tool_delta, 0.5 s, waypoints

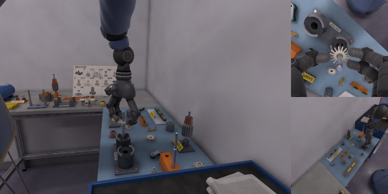R -79 281 596, 0 100 0, -74 0 67, 35, tips 0 -31 158, 15 27 160, -15 27 160. Base. Camera 417, 1 28 96, 100 -4 0

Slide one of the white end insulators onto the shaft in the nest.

R501500557500500499485t500504499i500497499m500498499 B500500500
